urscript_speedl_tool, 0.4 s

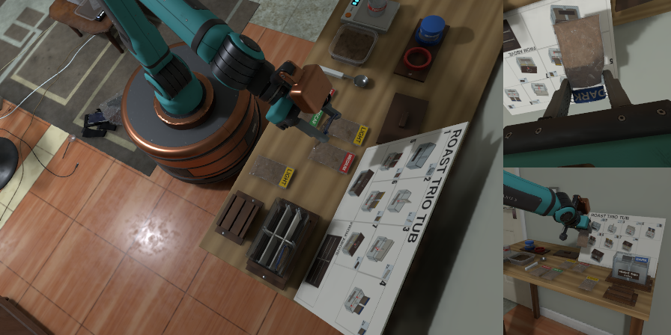R 40 648 330, 74 54 -41, 48 -1 87, 48. Camera 1640, -17 92 35, 98 18 0

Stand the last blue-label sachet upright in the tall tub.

speedl(in_tool([-0.016, -0.237, 0.018, 0.01, -0.29, 0.01]), a=5)
rq_move(145)
